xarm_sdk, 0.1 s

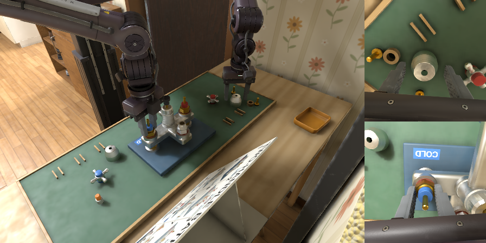R 465 -73 111, -1 0 -100, -25 97 0, 29. L 468 313 45, 0 0 -100, -62 -78 0, 62. Base. Camera 934 -297 580, -60 45 -66, 62 78 -4
right.set_servo_cartesian([464.8, -72.6, 111.4, 180.0, -0.3, -165.4])
right.set_gripper_position(227)
left.set_servo_cartesian([467.5, 312.7, 45.0, 179.8, 0.1, -38.5])
left.set_gripper_position(482)
base.move(0.0, 0.0, 0.0)

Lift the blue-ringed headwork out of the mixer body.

right.set_servo_cartesian([464.5, -72.2, 110.8, 180.0, -0.4, -138.4])
right.set_gripper_position(0)
left.set_servo_cartesian([466.1, 303.8, 77.0, 179.9, 0.0, -38.4])
left.set_gripper_position(220)
base.move(0.0, 0.1, 0.0)
